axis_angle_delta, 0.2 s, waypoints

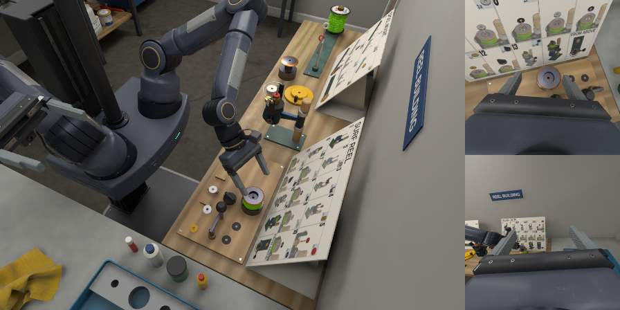R 216 -310 413, 99 13 -7, 13 -99 -2, 110. L 510 -54 106, 59 -20 -79, -33 -95 0, 84. Base. Camera 624 -494 802, -24 57 -79, 91 41 2

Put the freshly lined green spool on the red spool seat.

right position: 0.0 0.0 0.0; rotation: -0.14 -0.72 0.68 0.1
left position: 0.7 -2.1 -1.2; rotation: 0.03 0.03 -1.00 1.5
base: 0.0 0.0 0.0
